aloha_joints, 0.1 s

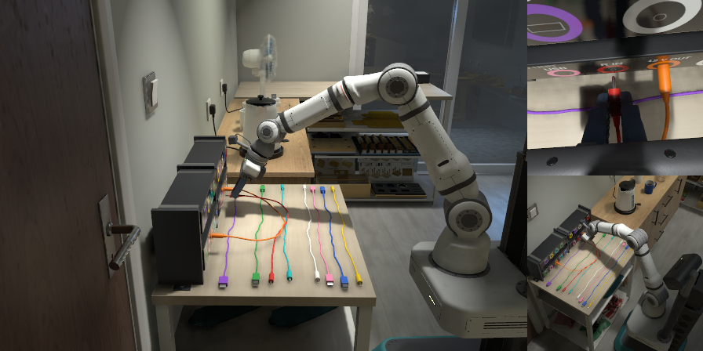R joints 17 27 93 14 32 -25, 700 -170 59, 50 -3 -87, -5 -100 0, 11. Torso joints 275. Base. Camera 637 1154 624, -2 -93 -36, -100 2 -1
[0.302, 0.467, 1.626, 0.238, 0.553, -0.429, 0.10, 0.275, 0.000, 0.000, 0.000]

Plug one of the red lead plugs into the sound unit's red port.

[0.302, 0.474, 1.617, 0.236, 0.556, -0.426, 0.00, 0.275, 0.000, 0.000, 0.000]
